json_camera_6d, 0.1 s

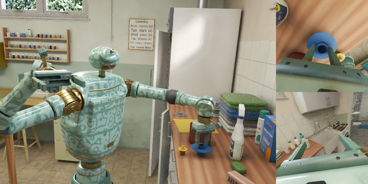R -224 -21 684, 63 26 -73, -77 10 -63, 110. L 324 267 1155, -5 98 21, -93 4 -37, 44. Base. Camera 558, 4 -98 -22
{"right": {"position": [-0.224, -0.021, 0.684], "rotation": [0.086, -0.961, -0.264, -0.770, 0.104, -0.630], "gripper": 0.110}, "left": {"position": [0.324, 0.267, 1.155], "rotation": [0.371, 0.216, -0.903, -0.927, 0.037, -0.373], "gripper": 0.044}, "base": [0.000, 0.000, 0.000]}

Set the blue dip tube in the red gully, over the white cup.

{"right": {"position": [-0.224, -0.021, 0.684], "rotation": [0.086, -0.961, -0.263, -0.770, 0.104, -0.630], "gripper": 0.110}, "left": {"position": [0.325, 0.245, 1.151], "rotation": [0.371, 0.215, -0.903, -0.928, 0.037, -0.372], "gripper": 0.038}, "base": [0.000, 0.000, 0.000]}
